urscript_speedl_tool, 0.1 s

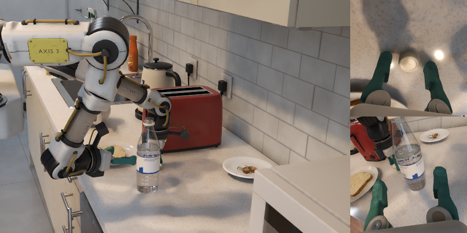R -124 494 1144, 66 21 72, 74 0 -68, 72. L -36 610 1360, 0 100 0, -14 0 -99, 50. Camera 627, 1 32 95, 100 -4 0

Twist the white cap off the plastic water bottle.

speedl(in_tool([0.000, 0.000, 0.000, 0.00, 0.00, 0.00]), a=5) # right
rq_move(0) # right
speedl(in_tool([0.000, 0.000, 0.000, 0.00, 0.00, 0.00]), a=5) # left
rq_move(78) # left
